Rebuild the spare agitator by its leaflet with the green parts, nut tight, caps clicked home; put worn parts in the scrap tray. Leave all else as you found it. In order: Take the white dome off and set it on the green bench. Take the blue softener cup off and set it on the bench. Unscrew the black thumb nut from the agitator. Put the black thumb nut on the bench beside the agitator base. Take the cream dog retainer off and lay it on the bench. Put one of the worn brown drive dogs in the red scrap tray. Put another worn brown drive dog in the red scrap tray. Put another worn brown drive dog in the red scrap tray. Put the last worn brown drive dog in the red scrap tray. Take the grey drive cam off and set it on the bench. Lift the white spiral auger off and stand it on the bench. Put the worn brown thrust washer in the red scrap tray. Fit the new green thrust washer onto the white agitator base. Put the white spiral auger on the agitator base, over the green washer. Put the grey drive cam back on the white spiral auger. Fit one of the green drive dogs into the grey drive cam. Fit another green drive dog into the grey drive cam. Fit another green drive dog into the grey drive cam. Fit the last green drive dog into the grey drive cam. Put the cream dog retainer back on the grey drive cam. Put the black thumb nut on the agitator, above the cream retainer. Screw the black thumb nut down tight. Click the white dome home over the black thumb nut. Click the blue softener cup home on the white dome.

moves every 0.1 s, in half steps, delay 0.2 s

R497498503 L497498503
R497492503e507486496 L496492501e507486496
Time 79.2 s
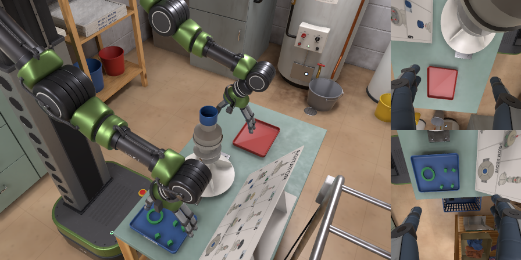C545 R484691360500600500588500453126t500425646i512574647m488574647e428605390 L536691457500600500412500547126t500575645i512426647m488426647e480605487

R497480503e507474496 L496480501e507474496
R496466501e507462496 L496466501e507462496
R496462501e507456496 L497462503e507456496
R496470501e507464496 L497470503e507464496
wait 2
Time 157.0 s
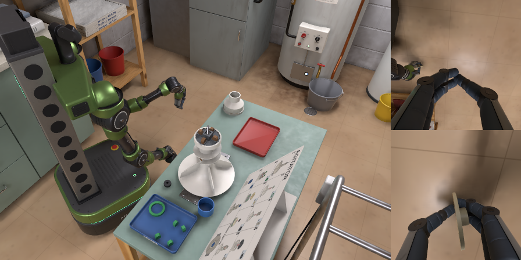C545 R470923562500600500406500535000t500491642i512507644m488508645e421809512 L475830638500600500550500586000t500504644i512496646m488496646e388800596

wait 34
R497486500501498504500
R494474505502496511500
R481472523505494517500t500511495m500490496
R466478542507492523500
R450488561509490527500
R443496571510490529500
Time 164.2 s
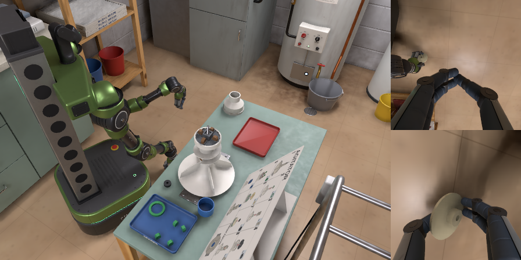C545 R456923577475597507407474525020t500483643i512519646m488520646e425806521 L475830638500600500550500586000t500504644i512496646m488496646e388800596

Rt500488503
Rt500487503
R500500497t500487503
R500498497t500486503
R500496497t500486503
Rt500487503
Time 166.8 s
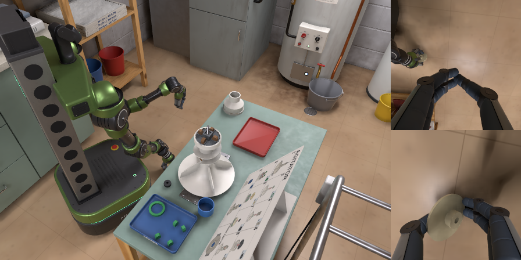C545 R456923577500600500403500526024t500479644i512520645m488520646e420806524 L475830638500600500550500586000t500504644i512496646m488496646e388800596

Rt500500501i500499501
hold
hold
hold
hold
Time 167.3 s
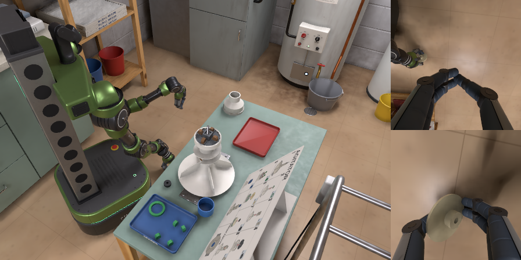C545 R456923578501600500403501526022t500479645i512519646m488519646e420806525 L475830638500600500550500586000t500504644i512496646m488496646e388800596

R500496500t500497501i500503501m500503501
R500494500t500479504i500521504m500521505
Rt500459503i500543503m500540503
R501496499t500455499i500546499m500546499
R502500496t500469496i500541494m500542494
R504500496m500520496
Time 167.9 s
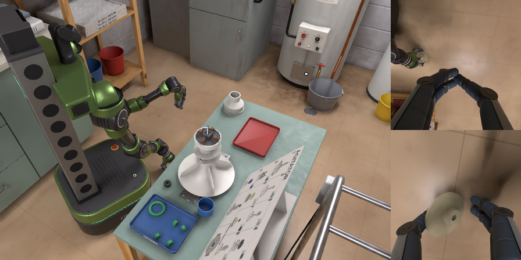C545 R456922578501600500403500526077t500450650i512544651m488545651e420806524 L475830638500600500550500586000t500504644i512496646m488496646e388800596

R509498498500500500500i500507498m500506498
R509500498i500499500m500499500
R509500498
R509498498i500497501m500499500
R509498498
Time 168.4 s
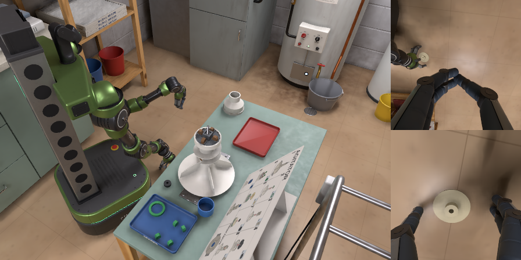C545 R457922577500600500403500526126t500428646i512574646m488572646e420806524 L475830638500600500550500586000t500504644i512496646m488496646e388800596

R509498498
hold
hold
hold
hold
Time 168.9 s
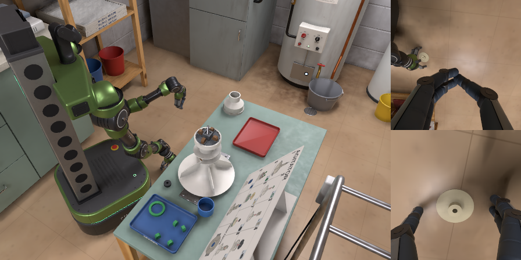C545 R459922577500600500403500526125t500428645i512571647m488571646e421806524 L475830638500600500550500586000t500504644i512496646m488496646e388800596

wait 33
R501474499t500503500i500497500m500497500
R503448497t500511500i500489500m500488500 Lt500504501i500496500m500496500
R508420490500498500500t500512500i500488500m500488500 Lt500517502i500483501m500483501
R514402482500496500500t500506501i500496501m500496501 Lt500528501i500474500m500473500
R529388463500494500500t500501500i500499500m500498500 Lt500525500i500475500m500475500
R543378447500490500500t500504500i500496500m500495500 L500502497
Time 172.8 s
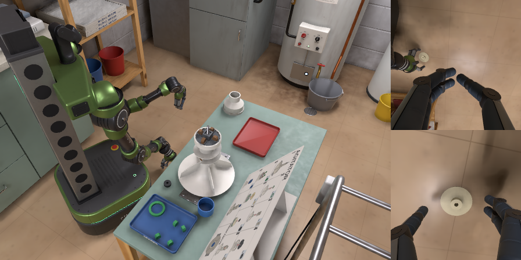C545 R459916577500600500403500526106t500438646i512561647m488561647e418808516 L475830638500600500550500586001t500510646i512492647m488492647e388800596

R556370430500488500500t500514501i500488501m500488501 L495516483500506500500
R563368424500488500500t500501500i500500499m500499500 L490538466500514500500
R565366419500486500500t500497499i500502499m500503499 L484564441500522500500
R565366419499486499500m500505499 L481586423500530500500
R563370421499486499500 L476606405500536500500
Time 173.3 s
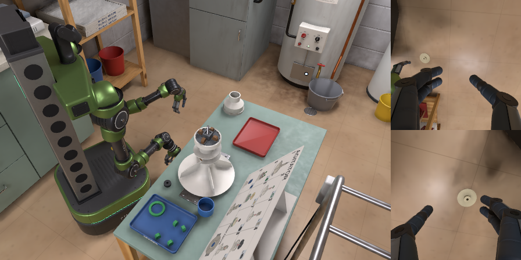C545 R469890565500600501402500519092t500445647i512555647m488554647e412812496 L474834635500600500554500584051t500535646i512467647m488467647e386801595

R560378426499488499500 L474616397500540500500
R552396436499490499500 L472620393500542497500
R541418449499492499500 L471622391500542497500
R525448469 L471622391499542499500
L470624390499542499500
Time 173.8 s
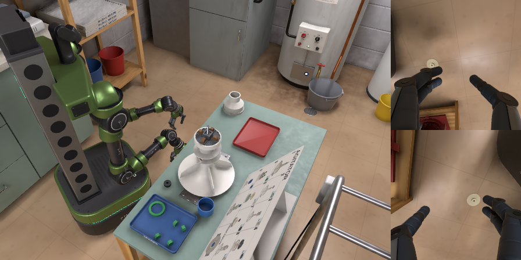C545 R480866550500600501401500511099t500441645i512558646m488558647e406812488 L470855616500600500574500568051t500535646i512467647m488467647e374807588

L469622392499542499500
R501496499 L469622392499540499500
L471622397499540499500
L473622403499538499500
L478616420499530499500
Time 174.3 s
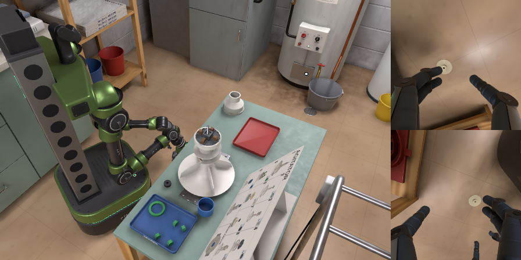C545 R483861547500600500400500509099t500441645i512558646m488558647e405812487 L464881594500600500590500544051t500535646i512467647m488467647e364810582

L482608438499524499500
L488600457499516499500
L493594471500512500500
L495586483
L498578491
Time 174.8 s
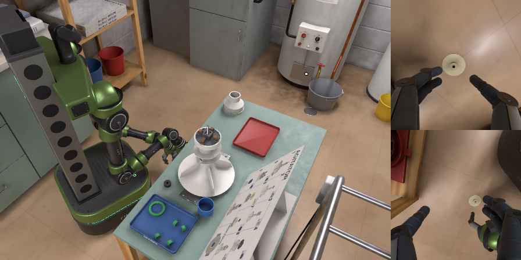C545 R483861547500600500400500509099t500441645i512558646m488558647e405812488 L460903580500600500597500526051t500535646i512467647m488467647e365810580

L497554494
hold
hold
hold
hold
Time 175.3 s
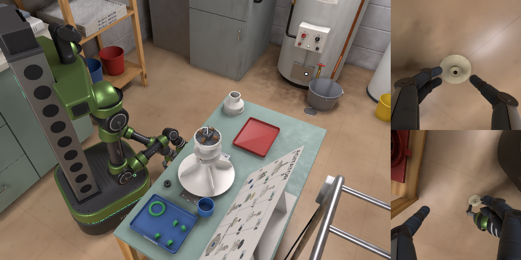C545 R483861547500600500400500509099t500441645i512558646m488558647e405812488 L460916578500600500597500524051t500535646i512467647m488467647e375807579

hold
hold
hold
L500498503
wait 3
L501506501t500496500i500504500m500504500
L501516501t500495500i500505500m500505500
L503524500t500495500i500505500m500505500
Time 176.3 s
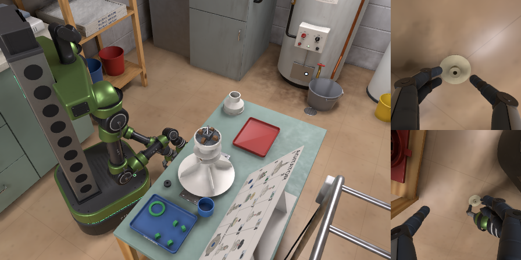C545 R483861547500600500400500509099t500441645i512558646m488558647e405812488 L460916578500600500597500524051t500535646i512467647m488467647e375807579

L501528499t500495500i500505500m500505500
L501528499t500495500i500505500m500505500
L500524497t500495500i500505500m500505500
Lt500495500i500505500m500505500
Lt500495500i500505500m500505500
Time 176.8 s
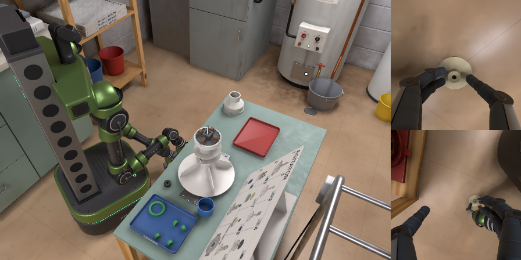C545 R483861547500600500400500509099t500441645i512558646m488558647e405812488 L460921578500600500597500524036t500527646i512474647m488474647e382804578

Lt500495500i500505500m500505500
L497502500t500495500i500505500m500505500
Lt500495500i500505500m500505500
Lt500495500i500501500m500501500
Lt500495500
